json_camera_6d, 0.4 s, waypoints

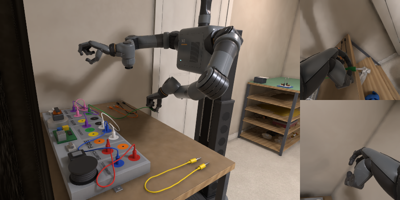R -327 -207 889, -78 62 11, -62 -74 -26, 9, tips 18 28 108, 26 65 108, 6 44 75, -13 40 67. L 13 66 1116, -22 95 22, 70 31 -64, 0, tips 16 -34 107, 25 -56 109, 6 -45 64, -14 -42 56. Base. Camera 408, 4 -96 -28
{"right": {"position": [-0.327, -0.207, 0.889], "rotation": [0.078, 0.273, -0.959, -0.623, -0.738, -0.261], "gripper": 0.009, "thumb": [0.018, 0.028, 0.108], "index": [0.026, 0.065, 0.108], "middle": [0.006, 0.044, 0.075], "ring": [-0.013, 0.040, 0.067]}, "left": {"position": [0.013, 0.066, 1.116], "rotation": [0.676, -0.014, 0.736, 0.702, 0.315, -0.639], "gripper": 0.000, "thumb": [0.016, -0.034, 0.107], "index": [0.025, -0.056, 0.109], "middle": [0.006, -0.045, 0.064], "ring": [-0.014, -0.042, 0.056]}, "base": [0.000, 0.000, 0.000]}

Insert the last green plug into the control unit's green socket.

{"right": {"position": [-0.327, -0.207, 0.889], "rotation": [0.078, 0.273, -0.959, -0.623, -0.738, -0.261], "gripper": 0.009, "thumb": [0.018, 0.028, 0.108], "index": [0.025, 0.065, 0.108], "middle": [0.006, 0.044, 0.075], "ring": [-0.013, 0.041, 0.067]}, "left": {"position": [-0.021, 0.022, 1.065], "rotation": [0.629, 0.067, 0.775, 0.706, 0.368, -0.605], "gripper": 0.000, "thumb": [0.019, -0.045, 0.102], "index": [0.024, -0.045, 0.102], "middle": [0.006, -0.045, 0.064], "ring": [-0.013, -0.043, 0.056]}, "base": [0.000, 0.000, 0.000]}
